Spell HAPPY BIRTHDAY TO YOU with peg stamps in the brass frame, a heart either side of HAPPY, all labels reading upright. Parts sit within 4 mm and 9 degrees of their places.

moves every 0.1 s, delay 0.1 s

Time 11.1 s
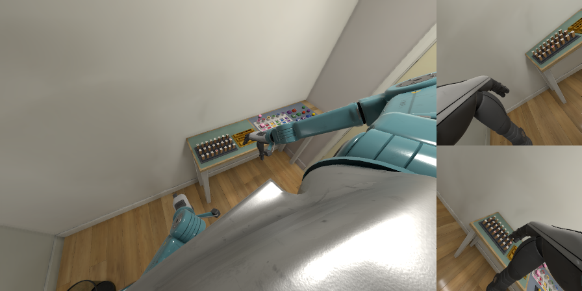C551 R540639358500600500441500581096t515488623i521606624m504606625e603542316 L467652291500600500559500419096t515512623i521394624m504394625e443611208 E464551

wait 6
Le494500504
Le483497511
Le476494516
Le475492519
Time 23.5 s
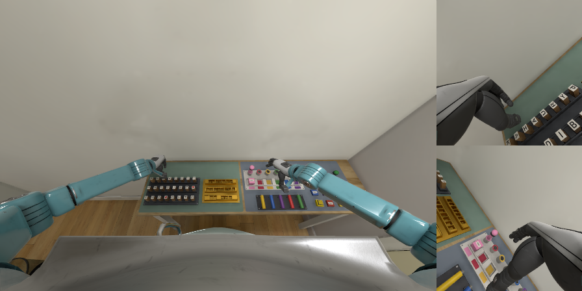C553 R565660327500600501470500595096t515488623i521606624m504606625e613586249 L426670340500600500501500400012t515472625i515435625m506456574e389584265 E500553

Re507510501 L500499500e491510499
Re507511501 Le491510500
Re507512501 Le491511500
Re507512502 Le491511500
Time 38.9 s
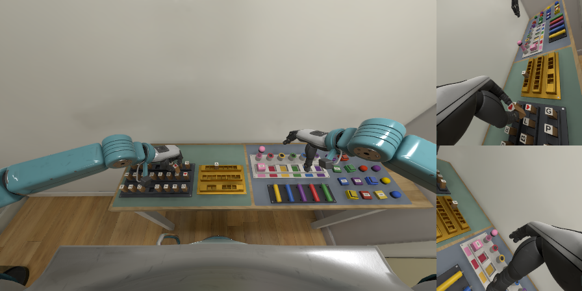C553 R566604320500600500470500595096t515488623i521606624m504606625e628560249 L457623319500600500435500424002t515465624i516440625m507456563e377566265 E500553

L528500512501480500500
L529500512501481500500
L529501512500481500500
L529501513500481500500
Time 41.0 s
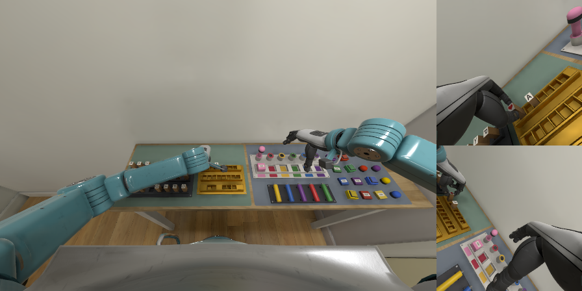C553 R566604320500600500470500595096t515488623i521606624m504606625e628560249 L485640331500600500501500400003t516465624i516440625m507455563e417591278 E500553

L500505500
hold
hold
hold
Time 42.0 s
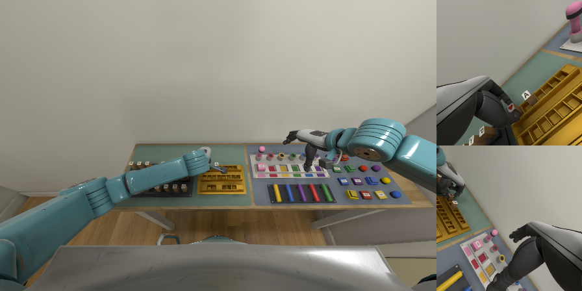C553 R566604320500600500470500595096t515488623i521606624m504606625e628560249 L485642331500600500501500400006t515467624i516437625m507455563e417592278 E500553

L496480498e492493505
L491474494t500503500m500502503e487491504
L479477486i499500500m500502507e475492496
L466485478500500500500m500502507e464493486
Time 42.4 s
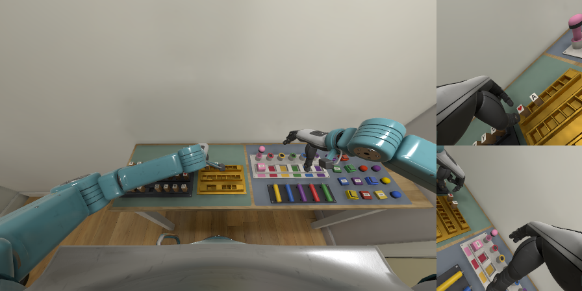C553 R565604320500600500470500595096t515488623i521606624m504606625e628560248 L482633329500600500501500400010t515470624i516435625m507456564e414590279 E500553

L458493474t500501500i499500500m500500506e457492478
L456497472m499499504e456490474
L456500471m499499503e456487471
L457501472e457482469
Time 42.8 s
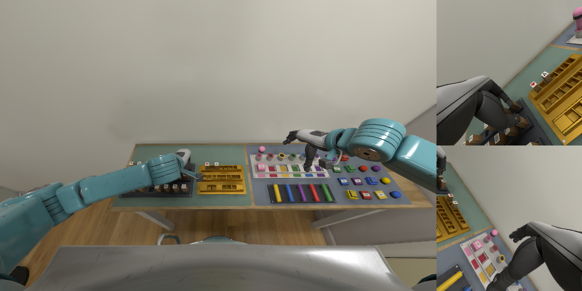C553 R566604320500600500470500595096t515488623i521606624m504606625e628560249 L465630318500600500501500400011t515471624i515435625m506456572e397586271 E500553

L458504473m500500502e460479468
L461508475
L471515481
L482520489m500500501
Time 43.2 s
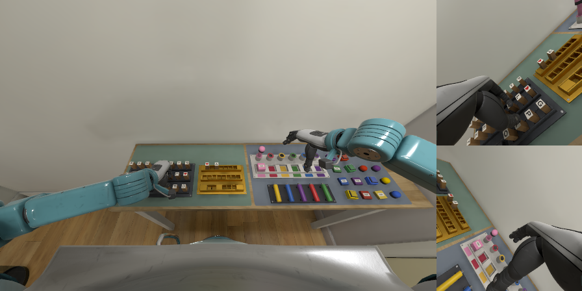C553 R566604320500600500470500595096t515488623i521606624m504606625e628560249 L448632307500600500501500400011t515471624i515435625m506457574e381578258 E500553

L491521495
L497517499
L500512500
L501508500
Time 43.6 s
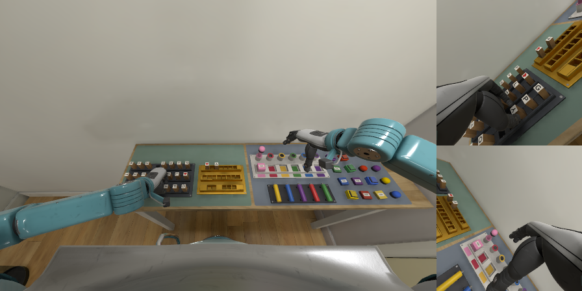C553 R566604320500600500470500595096t515488623i521606624m504606625e628560249 L444640305500600500501500400011t515471624i515435625m506457574e378577252 E500553

hold
hold
L500500500
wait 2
L500501500t500495500i501505500
hold
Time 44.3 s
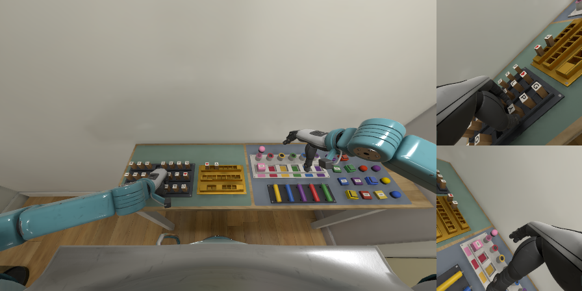C553 R566604320500600500470500595096t515488623i521606624m504606625e628560249 L445642305500600500501500400011t515471624i515435625m506457574e378578252 E500553

Li501506500
L500498500t500496500i500505500
L500494500t500498499i500503499
L500488500t501493498i501507498m500500498
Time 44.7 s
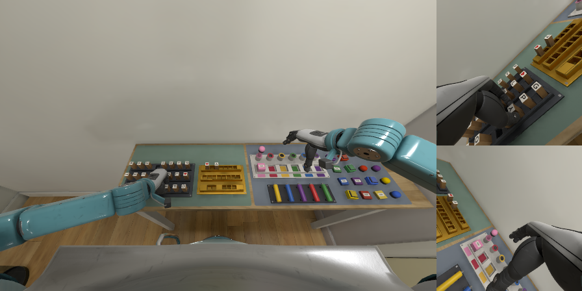C553 R566604320500600500470500595096t515488623i521606624m504606625e628560249 L445641305500600500501500400005t515468625i516439626m506457574e378578252 E500553

L500479500500502500500t501488496i502511496m500500497
L500471501500504500500t501487496i502512496
L504468502500509500500t501487496i502513495m500500497
L509470503500515500500m500500497
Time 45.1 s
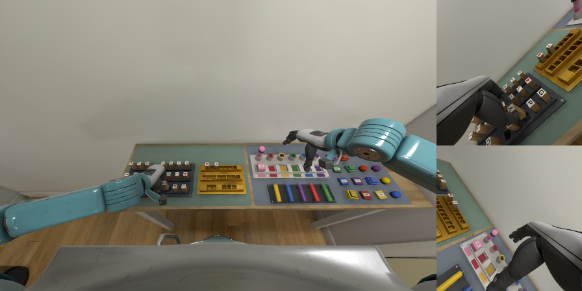C553 R566604320500600500470500595096t515488623i521606624m504606625e628560249 L445632305500600500497500400003t515466624i516441625m506456572e376575253 E500553

L518478507500518500500m500500497e498489514
L525486510500519500500m500500497
L531492512500519500500
L532496513500519500500i502512496m500500497
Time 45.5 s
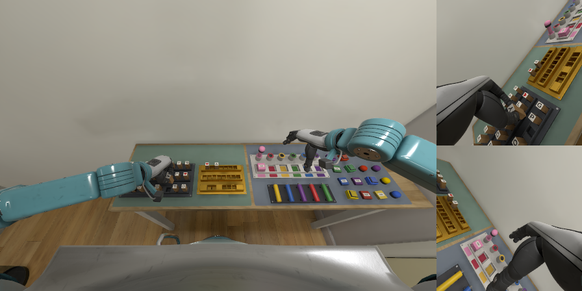C553 R566604320500600500470500595096t515488623i521606624m504606625e628560249 L453623308500600500471500404003t515467624i516441625m506456568e376571258 E500553

L532499513500519500500
L532500513500519499500m500500497
L533499512500519499500
L532499512500519500500m500499497
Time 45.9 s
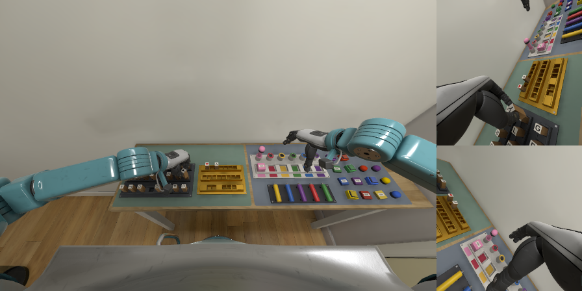C553 R566604320500600500470500595096t515488623i521606624m504606625e628560249 L467623314500600500446500416003t515466624i516441625m506456565e383573268 E500553

L532500513500519500500
L532500513500519500500
L532500512500520500500e522495525
L532500512500520499500e523493525
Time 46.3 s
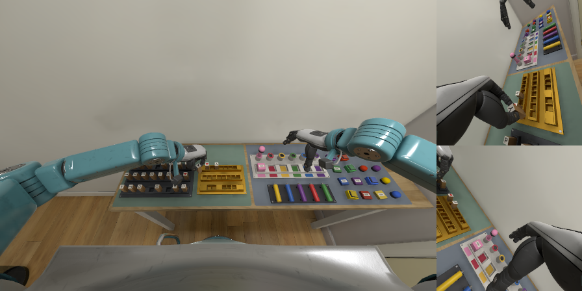C553 R566604320500600500470500595096t515488623i521606624m504606625e628560249 L480623319500600500425500434004t515466624i516441625m506455563e392574278 E500553

L532499513500519499500
L532500513500519500500
L532500513500519500500
L532501512500519500500
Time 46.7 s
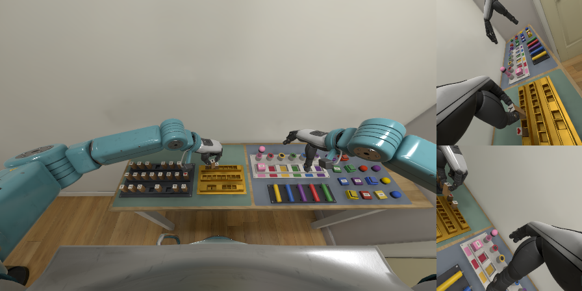C553 R566604320500600500470500595096t515488623i521606624m504606625e628560249 L494623325500600500409500458004t515466624i516441625m506455563e403572288 E500553

L531502512501519500500
L530505512501519500500
L527512511500518499500
L523520509500517499500
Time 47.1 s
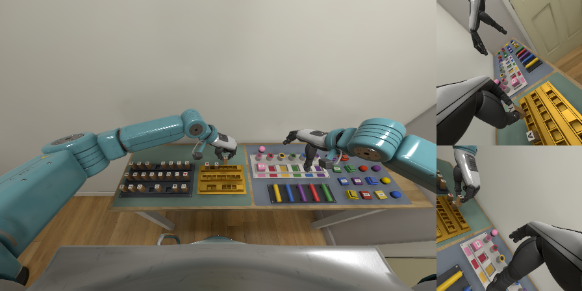C553 R566604320500600500470500595096t515488623i521606624m504606625e628560249 L507624330500600500401500484004t515466624i516441625m506455563e417570296 E500553

L513525505500512500500
L504525501501506500500
L500519500501502500500
L499512500
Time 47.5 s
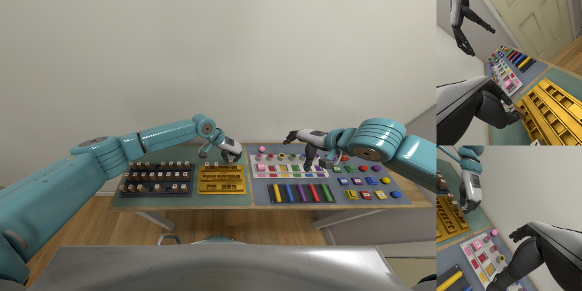C553 R565604320500600500470500595096t515488623i521606624m504606625e628560249 L511634332500600500400500499004t515466624i516441625m506455563e428573296 E500553

L500505500t502487496i501512496
hold
hold
hold
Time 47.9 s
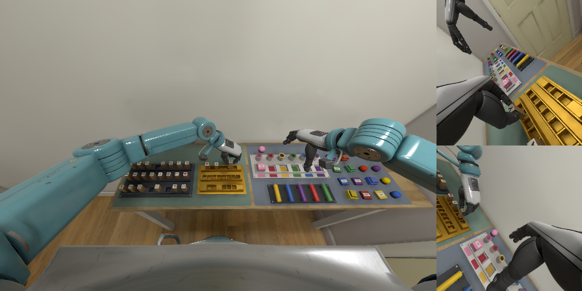C553 R566604320500600500470500595096t515488623i521606624m504606625e628560249 L511636332500600500400500499004t515466624i516441625m506455563e429575296 E500553

L501503501
L502506502
L502509501
L500510500
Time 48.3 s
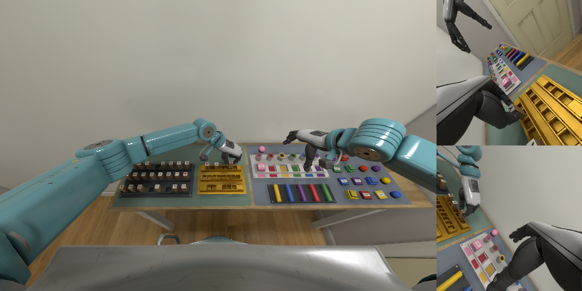C553 R566604320500600500470500595096t515488623i521606624m504606625e628560249 L512638332500600500400500499003t515466624i516441625m506455563e430575295 E500553

L500510500
L500508500
hold
L500502500
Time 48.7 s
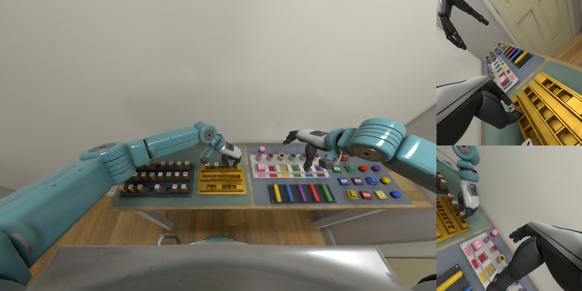C553 R566604320500600500470500595096t515488623i521606624m504606625e628560249 L512642332500600500400500499003t515466624i516441625m506455563e431577294 E500553

hold
L500500500
hold
Lt501493498i501506498
L500501500t501500500i500501500
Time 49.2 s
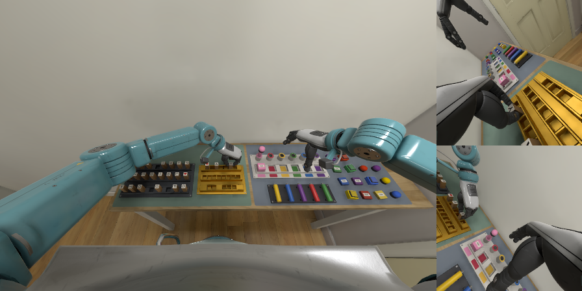C553 R566604320500600500470500595096t515488623i521606624m504606625e628560249 L512642332500600500400500499004t515466624i516441625m506455563e431577294 E500553

Lt500501500i500499500
L500500500t500502500i500499500
L500497500t500502500i500498500
L499492500t500502500i500497500
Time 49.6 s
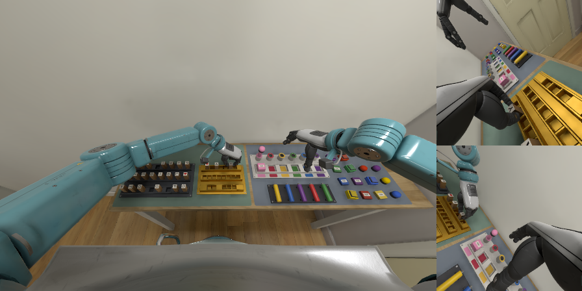C553 R566604320500600500470500595096t515488623i521606624m504606625e628560249 L512642332500600500400500499007t515469624i516439626m506455563e431577294 E500553

L497484500t500503500
L492476500t500502500i500497500m500501503e486487506
L481474501m500500504
L465481501m500501508
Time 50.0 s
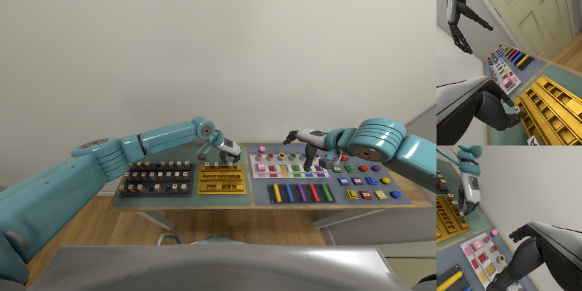C553 R566604320500600500470500595096t515488623i521606624m504606625e628560249 L509634332500600501400500499011t515471624i516436626m506456564e428574296 E500553

L453489501
L448496501m500499504
L446499501m500500502
L446500501m500501503
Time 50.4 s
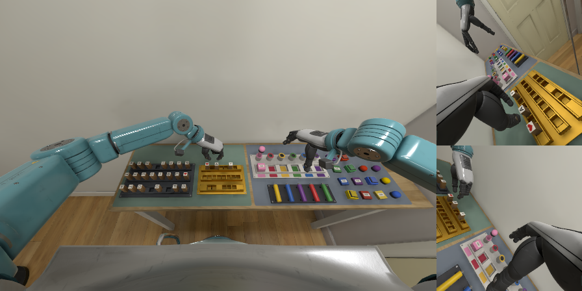C553 R566604320500600500470500595096t515488623i521606624m504606625e628560249 L490630332500600501400500499011t515471624i516435626m506456571e412571293 E500553

L447502501m500501503e466493484
L449506501
L458511501
L470518501
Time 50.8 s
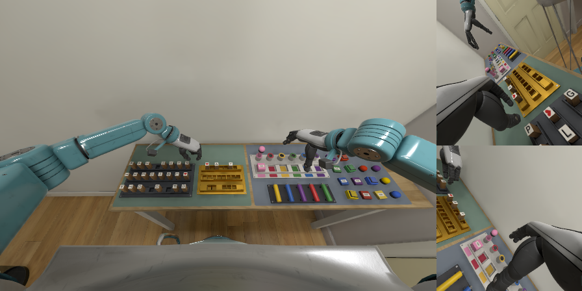C553 R566604320500600501470500595096t515488623i521606624m504606625e628560249 L468632333500600501400500499011t515471624i516435626m507457574e397569286 E500553

L483521500
L493519501
L499514500
L501510500
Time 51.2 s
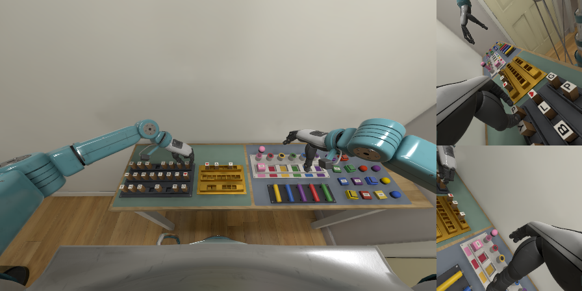C553 R566604320500600500470500595096t515488623i521606624m504606625e628560249 L462640333500600500400500499011t515471624i516435626m507457574e395572282 E500553

L500506500
L500503500
hold
hold
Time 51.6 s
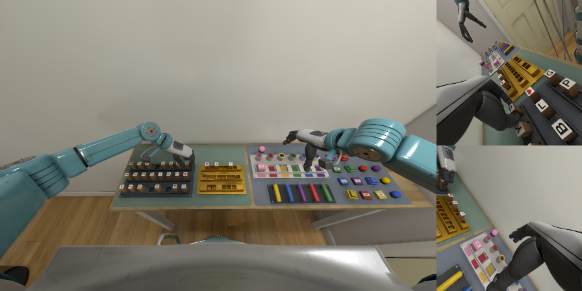C553 R566604320500600500470500595096t515488623i521606624m504606625e628560249 L462642333500600500400500499011t515471624i516435626m507457574e396573282 E500553

hold
Lt500496500i500505500
L500501500
L500500500t500496500i500506500
L500499500t500496500i501506500
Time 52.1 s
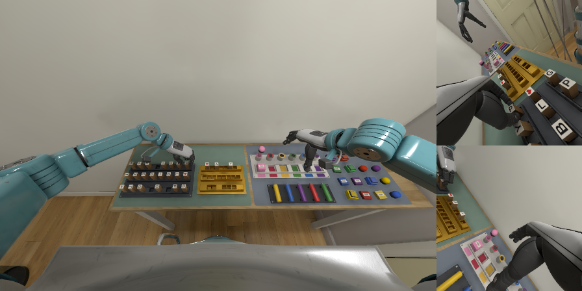C553 R566604320500600500470500595096t515488623i521606624m504606625e628560249 L462642333500600500400500499006t515468624i516438626m507457574e396573282 E500553

L500494500t499500500i500502499
L500489500t500495499i501506498m500500499
L500483500500499500500t501490497i502510496m500500497
L500480500500497500500t502486496i502512496
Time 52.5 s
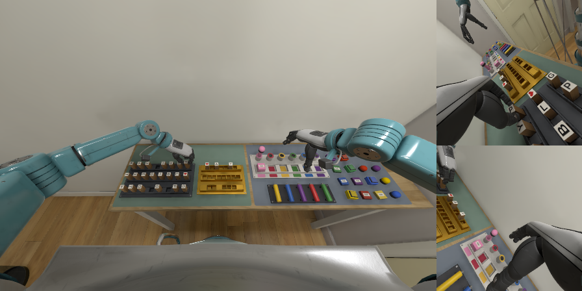C553 R566604320500600500470500595096t515488623i521606624m504606625e628560249 L462639333500600500400500498005t515468625i516441625m507457573e395572282 E500553

L500478500500492500500m500500497
L500478500499487500500t501487496i501513496m500500497e487487497
L503479500499483500500m500500497
L507481500500481500500m500500497
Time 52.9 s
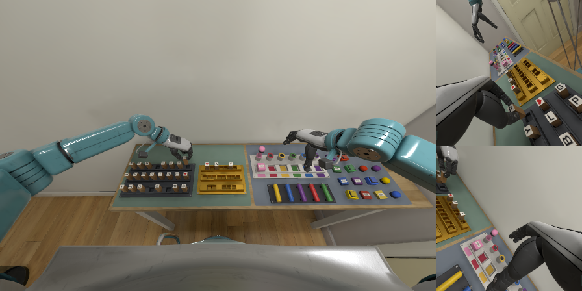C553 R566604320500600500470500595096t515488623i521606624m504606625e628560249 L462630333500600500401500485003t515467624i516441625m507456569e391568281 E500553

L513485499500480500500
L518489499500480499500t502487496m500500497
L521493499500481499500
L522496499500481500500
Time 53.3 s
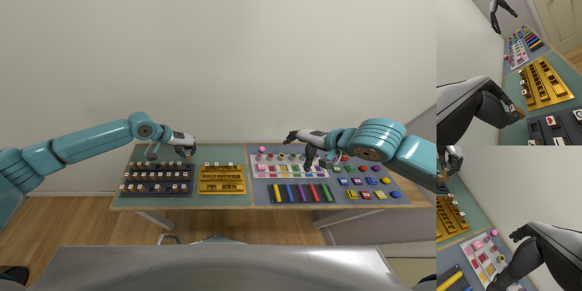C553 R566604320500600500470500595096t515488623i521606624m504606625e628560249 L468624333500600500409500458003t515467624i516441626m507456566e389566281 E500553

L522497499500480500500m500500497
L522498499500480499500
L522499499500480499500
L522500499500480500500m500499499
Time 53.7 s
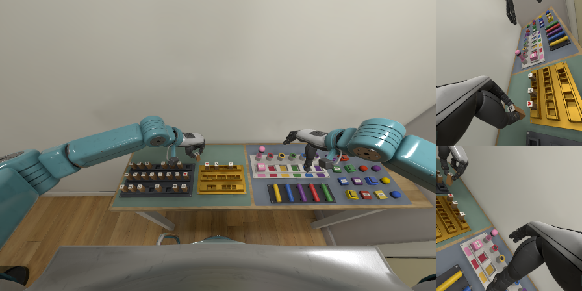C553 R566604320500600500470500595096t515488623i521606624m504606625e628560249 L477623332500600500425500434003t515467624i516441626m507456563e393570282 E500553

L522500499500480500500
L523500499500480500500
L522501499500481500500
L522502499500481500500
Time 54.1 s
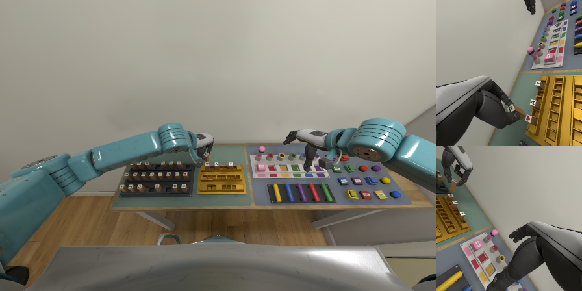C553 R566604320500600500470500595096t515488623i521606624m504606625e628560249 L486623332500600500447500415004t515467624i516441626m507455563e403577285 E500553

L522503499500480500500e531512507
L522504499500480500500
L521506499500481500500
L519509499500481500500
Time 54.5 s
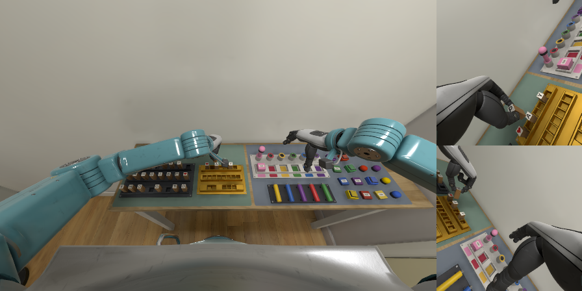C553 R566604320500600500470500595096t515488623i521606624m504606625e628560249 L496624332501600500473500404004t515467624i516441626m507455563e416582287 E500553

L514514499500481500500
L509518499501483500500
L504521499500489501500
L501520500500494500500
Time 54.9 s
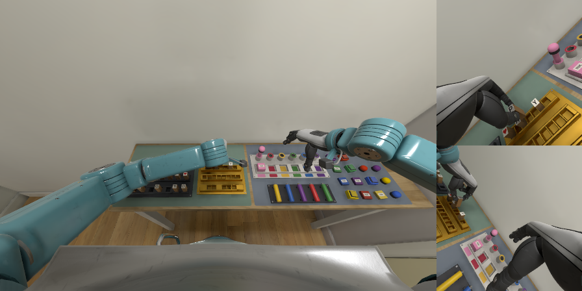C553 R566604320500600500470500595096t515488623i521606624m504606625e628560249 L501630331501600500498500400004t515467624i516441626m507455563e428587286 E500553

L500515500
L500510500
hold
hold
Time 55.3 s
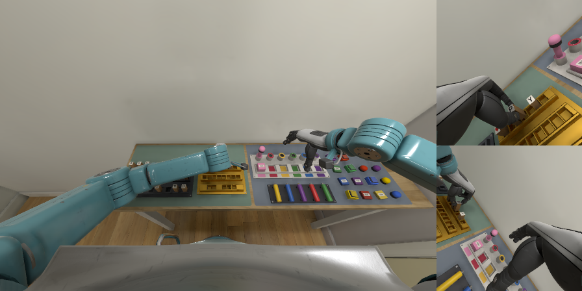C553 R566604320500600500470500595096t515488623i521606624m504606625e628560249 L501636331501600500501500400004t515467624i516441626m507455563e431590284 E500553

hold
L500503501
L499506502
L500509501
L500510501e501499500
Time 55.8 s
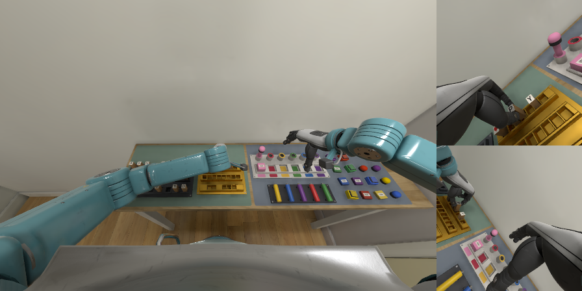C553 R566604320500600500470500595096t515488623i521606624m504606625e628560249 L501637332501600500501500400004t515467624i516441626m507455563e430590284 E500553

L500510500
L500508500
hold
L500501500
